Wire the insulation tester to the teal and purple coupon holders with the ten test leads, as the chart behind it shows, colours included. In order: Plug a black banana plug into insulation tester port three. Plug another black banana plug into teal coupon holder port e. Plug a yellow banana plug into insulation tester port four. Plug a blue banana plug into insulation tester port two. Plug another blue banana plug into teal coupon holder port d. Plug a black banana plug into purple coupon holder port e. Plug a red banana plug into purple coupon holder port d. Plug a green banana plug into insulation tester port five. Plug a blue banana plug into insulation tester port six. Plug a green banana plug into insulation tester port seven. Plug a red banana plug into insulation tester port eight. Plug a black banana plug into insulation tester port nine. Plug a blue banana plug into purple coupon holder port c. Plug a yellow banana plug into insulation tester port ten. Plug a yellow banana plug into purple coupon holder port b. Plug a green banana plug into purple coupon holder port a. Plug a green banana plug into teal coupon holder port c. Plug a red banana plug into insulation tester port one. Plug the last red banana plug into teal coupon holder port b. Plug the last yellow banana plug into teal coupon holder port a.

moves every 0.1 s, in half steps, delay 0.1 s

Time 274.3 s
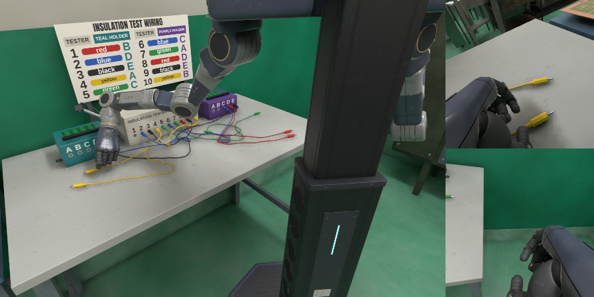C530 R637592518460591495487500599012t517528606i517566608m506543574r490540566l479539559e640591438 L383625450463591484461500592011t517472607i518435608m507456574r490459566l478461560e466573462

L476512488500488500500
L472518486500486500500
L478522488500488500500
L490522492
L500518496
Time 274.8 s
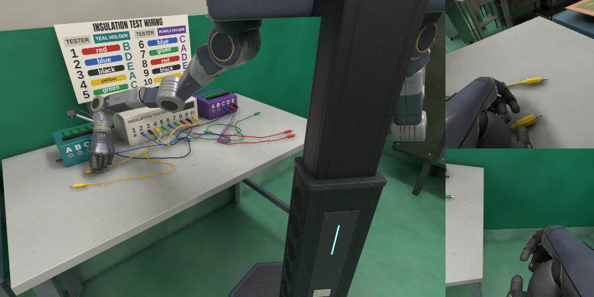C530 R637592518460591495487500599012t517528606i517566608m506543574r490540566l479539559e640591438 L378629447465591480452500588011t517471607i518435608m507456574r490459566l478461560e455564459

L504510498
hold
Lt500501500
hold
Lt500496500i500504500
Lt500495500i500505500
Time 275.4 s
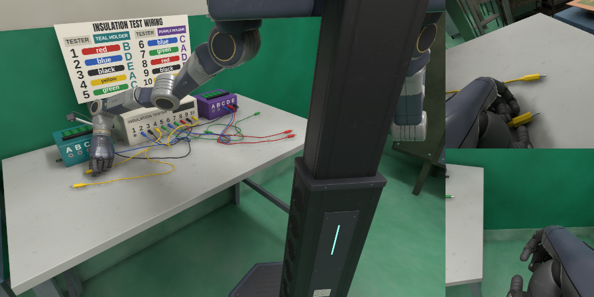C530 R637592518460591495487500599012t517528606i517566608m506543574r490540566l479539559e640590438 L378632447464591480452500588011t518472606i518435608m507456574r490459566l478461560e453563457

Li500505500
Li500505500
Li500505500
Lt500498500i501505500
Lt500499498i501503498
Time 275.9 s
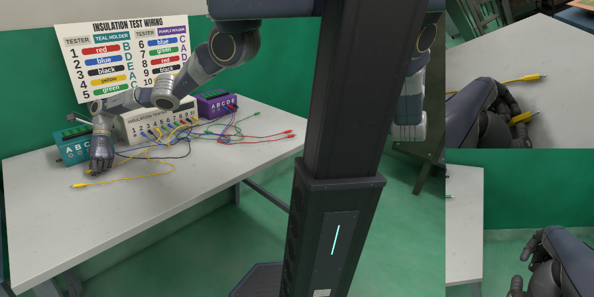C530 R637592518460591495487500599012t517528606i517566608m506543574r490540566l479539559e640591438 L378632447464591480452500588003t518467606i518441608m507457574r490459566l478461560e453563457

Lt501489494i502510493m500500498r500500498l501500498
Lt502482489i504516488m500500497r500500497
Lt502485492i503513492m500500497l501500497
L502496498t501488495i502511495m500500497r500500497
L500482498t501492497i502509497m500500497r500500497l501500497
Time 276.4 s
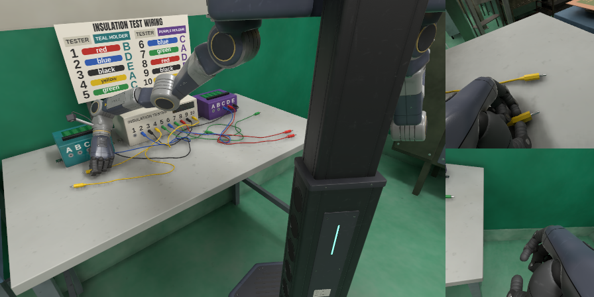C530 R637592518460591495487500599012t517528606i517566608m506543574r490540566l479539559e640591438 L378632447465591480452500588000t518465605i519443606m507456571r490460563l479461557e453563457

L502464502m500500497
L518452512500504500500t501491496m500500497r500500497l500500498
L534446521502510502500i501509495m500500497l500500498
L553448535502516502500t501489494i501511494m500500497r500499497l500500498
L577458553504524502500t501486492i501513492m500500497l500499498
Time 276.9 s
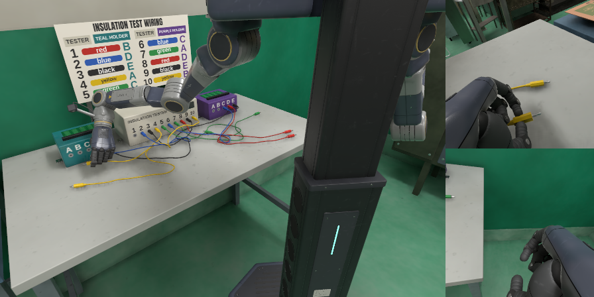C530 R637592518460592495487500599012t517528606i517566608m506543574r490540566l479539559e640591438 L381622450463591483455499589001t518465606i520444608m507456567r490460559l479461554e462569462

L595468566506530502500t502483490i500515490e616552518
L603474574506534502500t504481488i499516488m500499498r499499498l500499499
L605476576506534502500t505479487i503518487l500499499
L605478576506534502500t504479487r500499499
L603484576506534500500r500498499l500499499
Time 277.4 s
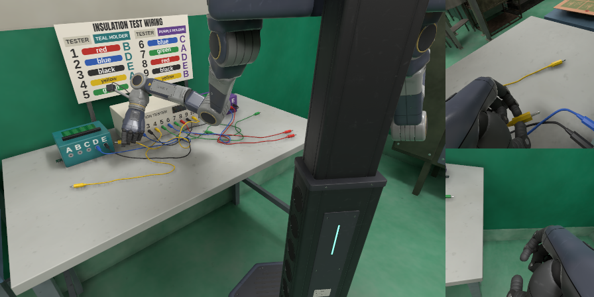C530 R637592518460591494487500599012t517528606i517566608m506543574r490540566l479539559e640590438 L403614467459591497479494598000t518465606i519444607m507456563r490458557l479460552e491583465

L605490578508534500500
L605494580508534498500
L605498580508534498500
L605500578508536498500
L605500578506536498500
